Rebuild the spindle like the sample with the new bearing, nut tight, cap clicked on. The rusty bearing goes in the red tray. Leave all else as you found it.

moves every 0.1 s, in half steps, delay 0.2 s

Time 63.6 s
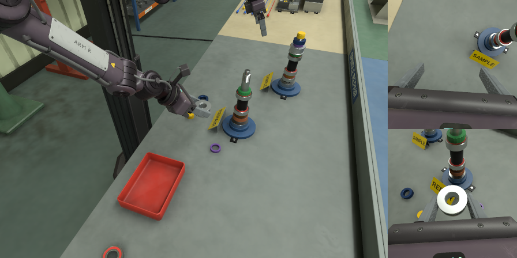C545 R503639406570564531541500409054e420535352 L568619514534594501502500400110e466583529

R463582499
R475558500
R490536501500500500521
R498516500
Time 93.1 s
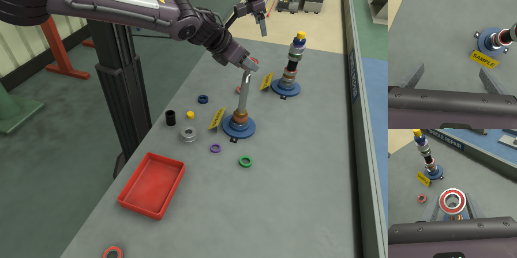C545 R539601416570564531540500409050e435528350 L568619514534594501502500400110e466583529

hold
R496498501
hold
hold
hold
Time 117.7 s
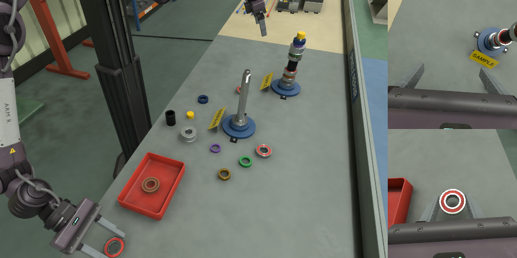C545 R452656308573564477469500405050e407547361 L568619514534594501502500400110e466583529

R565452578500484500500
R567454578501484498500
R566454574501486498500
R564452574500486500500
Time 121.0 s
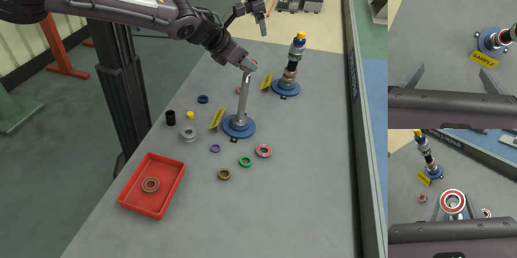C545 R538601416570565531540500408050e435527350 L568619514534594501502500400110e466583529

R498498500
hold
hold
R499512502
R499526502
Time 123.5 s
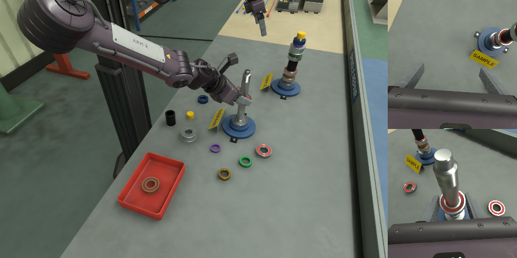C545 R538634416571563532540500409050e441543357 L568619514534594501502500400110e466583529

R495552497
R495552497e519520516
R495552497
R495552497
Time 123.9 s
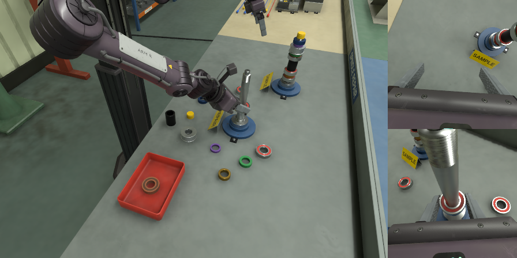C545 R538642416571563532540500409050e443547360 L568619514534594501502500400110e466583529

R495550497
R495550495
R495544495
R494538493497500503500
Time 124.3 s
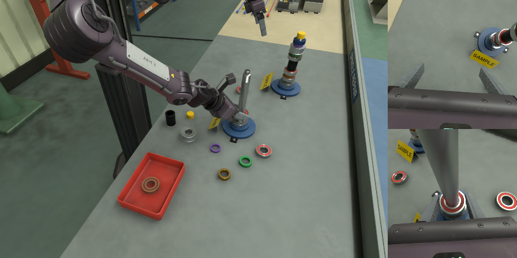C545 R538650416571563532541500409050e446551363 L568619514534594501502500400110e467583529

R494536493
hold
hold
hold
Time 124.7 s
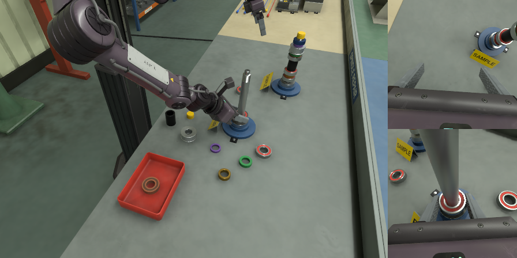C545 R538652416572561532541500409050e447554365 L567619515535594501502500400110e467583529

R495518495
R496510499496500507521
R496506501
R498502500
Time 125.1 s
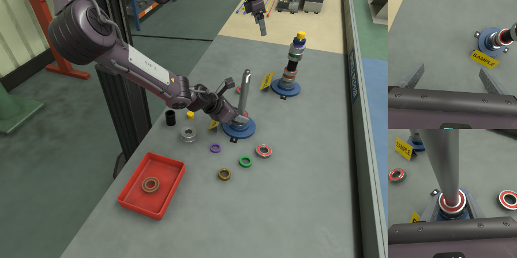C545 R538653416572562532541500409050e447554365 L568619515534594501502500400110e467583529

R498500500
hold
hold
hold
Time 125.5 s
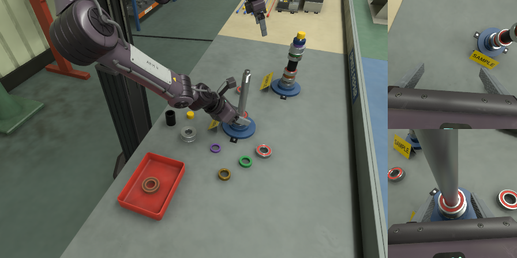C545 R538653416570564531541500409071e447553364 L568619514534594501502500400110e466583530

hold
hold
R484490494
R465478484500500500486
R451476463
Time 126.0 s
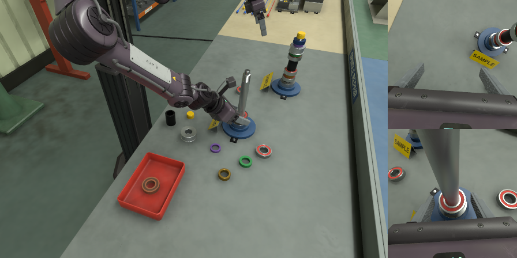C545 R538653416570564531541500409071e447553364 L568619514534594501502500400110e466583529

R446480443
R454492425
R470504413
R479512410
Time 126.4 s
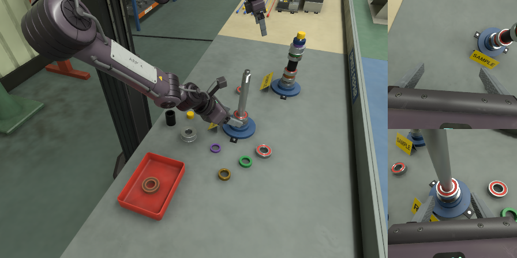C545 R529648408570564531541500409067e438547358 L568619514534594501502500400110e466583529

R481514410
R481514410e495490495
R481514410
R482514412
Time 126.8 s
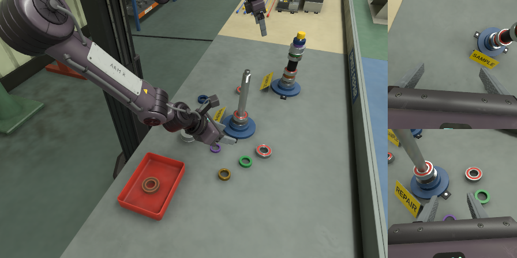C545 R523650388570564531541500409057e432543356 L568619514534594501502500400110e466583529

R481514418
R486510437
R492506459
R496502483
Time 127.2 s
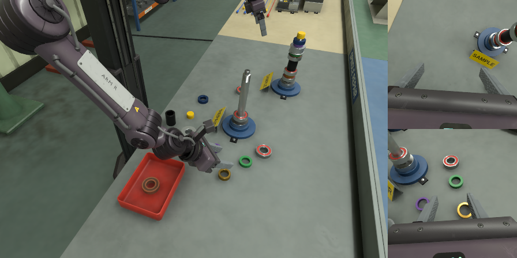C545 R519654368570564531541500409057e432543355 L568619514534594501502500400110e466583529

hold
hold
R500498502
hold
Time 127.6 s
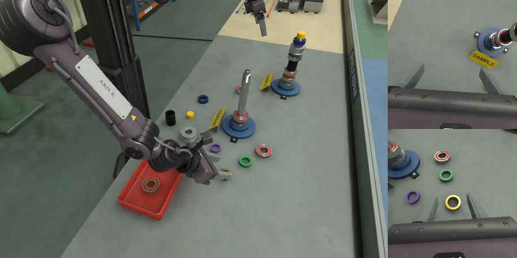C545 R518655362570564531541500409057e432543356 L568619514534594501502500400110e466583529

R503510503
R508530508
R511540510
R508536508
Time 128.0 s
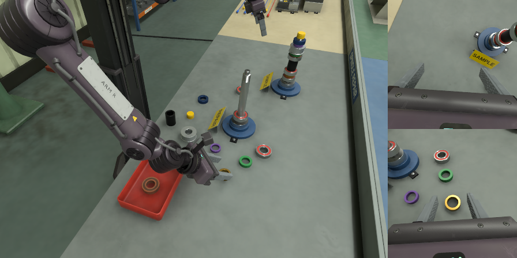C545 R519657362570564531541500409057e432544356 L568619514534594501502500400110e466583529

R503524505500500500460
R499510502500502500460
R498502500500502500460
hold
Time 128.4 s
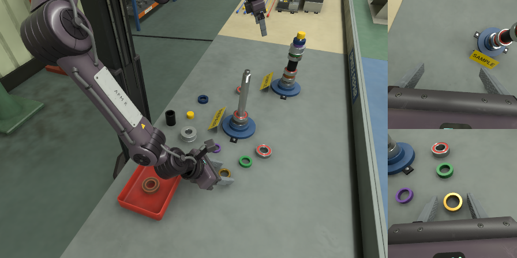C545 R520664363570564531541500409057e437551361 L568619514534594501502500400110e466583529

R499498502500500500460
R499498502500500500464
hold
hold
hold
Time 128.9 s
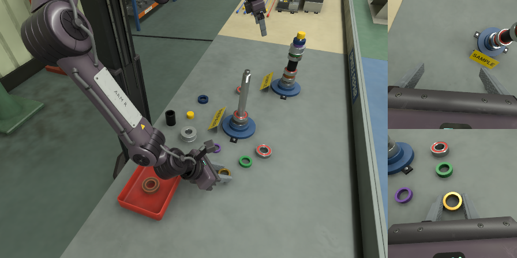C545 R520664363570564531540500408036e437552361 L568619514534594501502500400110e466583529

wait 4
R502476510
R505452519
R510430531
R513416544
R516410554500498500500
